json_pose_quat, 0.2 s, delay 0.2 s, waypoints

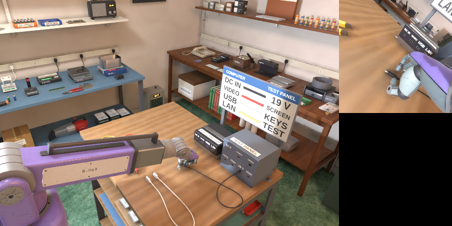R 706 48 8, -3 11 -99, 96 29 0, 8, tips 18 28 104, 18 67 105, 6 36 86, -9 31 78, -18 33 70. Base. Camera 107 -634 825, 51 69 -50, 81 -58 2
{"arm": {"position": [0.706, 0.048, 0.008], "rotation": [0.048, -0.594, -0.802, -0.036], "gripper": 0.008, "thumb": [0.018, 0.028, 0.104], "index": [0.018, 0.067, 0.105], "middle": [0.006, 0.036, 0.086], "ring": [-0.009, 0.031, 0.078], "little": [-0.018, 0.033, 0.070]}, "base": [0.000, 0.000, 0.000]}

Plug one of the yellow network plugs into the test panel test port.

{"arm": {"position": [0.705, 0.048, -0.005], "rotation": [0.047, -0.593, -0.803, -0.033], "ring": [-0.009, 0.031, 0.077], "little": [-0.018, 0.033, 0.071]}, "base": [0.000, 0.000, -0.001]}
